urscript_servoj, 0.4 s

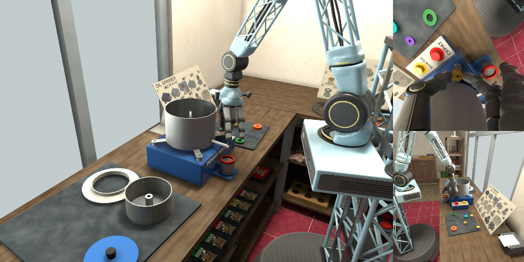R joints 26 16 2 135 11 27 -154, 480 -165 165, 7 7 -99, -50 87 2, 21, tips 0 -25 175, 30 99 175, 0 20 177, -30 99 175. Torso joints 476. Base. Camera 376 1023 755, 17 -87 -46, -98 -20 1
servoj([0.4604, 0.2803, 0.0321, 2.3579, 0.1866, 0.4723, -2.6893])
rq_move(219)
set_thumb([0.000, -0.025, 0.175])
set_index([0.030, 0.099, 0.175])
set_middle([0.000, 0.020, 0.177])
set_ring([-0.030, 0.099, 0.175])
set_torso([0.476])
set_base([0.000, 0.000, 0.0000])

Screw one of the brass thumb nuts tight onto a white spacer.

servoj([0.4640, 0.2961, 0.0362, 2.3615, 0.1903, 0.4528, -2.6941])
rq_move(244)
set_thumb([0.000, -0.016, 0.172])
set_middle([0.000, 0.007, 0.173])
